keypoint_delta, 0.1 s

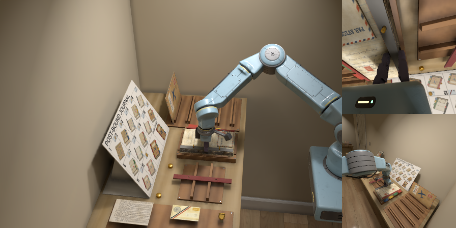R 82 1187 1310, 0 100 -2, -17 -2 -99, 20. Base. Camera 1240, -3 61 79, 100 5 0

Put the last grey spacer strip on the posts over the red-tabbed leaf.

R500502500502499511498499489 B500500500
